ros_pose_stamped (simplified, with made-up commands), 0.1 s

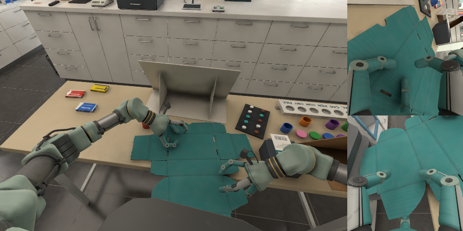R 371 -99 35, -22 73 -65, 71 -34 -62, 67, tips 0 -42 144, 35 21 144, -36 21 144. L 548 91 23, 8 -81 -58, 10 -57 81, 44, tips 0 30 133, 25 -14 132, -26 -15 133. Base. Camera 102 18 611, 68 16 -71, 23 -97 0
right_pose: {position: {x: 0.3706, y: -0.0994, z: 0.0350}, orientation: {x: -0.815, y: -0.399, z: -0.067, w: 0.415}}
right_gripper: {position: 0.0669}
right_thumb: {thumb_x: 0.0000, thumb_y: -0.0417, thumb_z: 0.1438}
right_index: {index_x: 0.0354, index_y: 0.0206, index_z: 0.1436}
right_middle: {middle_x: -0.0360, middle_y: 0.0211, middle_z: 0.1435}
left_pose: {position: {x: 0.5485, y: 0.0913, z: 0.0227}, orientation: {x: 0.887, y: 0.061, z: 0.011, w: 0.458}}
left_gripper: {position: 0.0436}
left_thumb: {thumb_x: 0.0000, thumb_y: 0.0304, thumb_z: 0.1326}
left_index: {index_x: 0.0249, index_y: -0.0142, index_z: 0.1325}
left_middle: {middle_x: -0.0264, middle_y: -0.0146, middle_z: 0.1329}
base: {forward: 0.0000, left: 0.0000, turn_left: 0.000}

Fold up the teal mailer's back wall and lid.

right_pose: {position: {x: 0.3872, y: -0.0979, z: 0.0703}, orientation: {x: -0.833, y: -0.327, z: -0.020, w: 0.446}}
right_gripper: {position: 0.0663}
right_thumb: {thumb_x: 0.0000, thumb_y: -0.0417, thumb_z: 0.1444}
right_index: {index_x: 0.0354, index_y: 0.0203, index_z: 0.1434}
right_middle: {middle_x: -0.0355, middle_y: 0.0203, middle_z: 0.1434}
left_pose: {position: {x: 0.5470, y: 0.0910, z: 0.0143}, orientation: {x: 0.885, y: 0.066, z: -0.002, w: 0.461}}
left_gripper: {position: 0.0528}
left_thumb: {thumb_x: 0.0000, thumb_y: 0.0306, thumb_z: 0.1327}
left_index: {index_x: 0.0320, index_y: -0.0290, index_z: 0.1355}
left_middle: {middle_x: -0.0268, middle_y: -0.0154, middle_z: 0.1331}
base: {forward: 0.0000, left: 0.0002, turn_left: 0.000}
